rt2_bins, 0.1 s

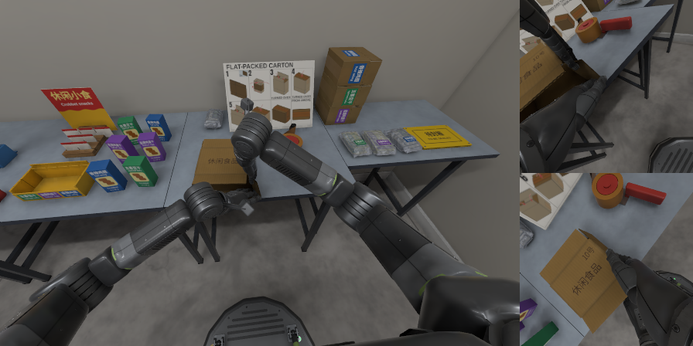R 515 46 945, 29 74 -61, 28 -67 -68, 28, tips 55 104 74, 26 140 101, 4 152 104, -17 142 100, -39 121 88. L 402 10 802, -17 -15 -97, -90 42 9, 27, tips 55 -104 74, 31 -138 102, 3 -154 101, -18 -146 96, -40 -123 85. Base. Head -6 46. Camera 92 -7 1373, 66 -7 -75, -11 -99 1

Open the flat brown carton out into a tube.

0 127 118 127 128 128 128 179 128 128 128 128 128 128 128 128 128 128 129 128 128 128 128 128 128 128 128 128 128 182 128 128 128 128 125 124 128 128 128 128 128 128 128 128 128 128 128 128 128 128
